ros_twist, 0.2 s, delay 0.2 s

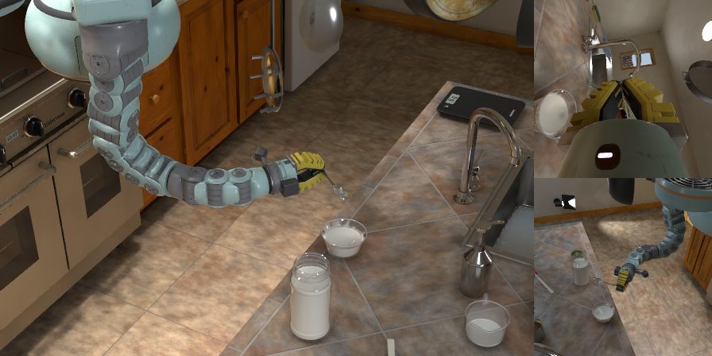R 304 406 199, -11 99 1, 0 -1 100, 0. Camera 1857 -135 1290, -80 22 -56, 27 96 -1

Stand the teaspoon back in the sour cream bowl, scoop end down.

twist: {linear: {x: -0.050, y: 0.028, z: -0.116}, angular: {x: -0.16, y: 0.45, z: 0.18}}
gripper: {position: 0.000}
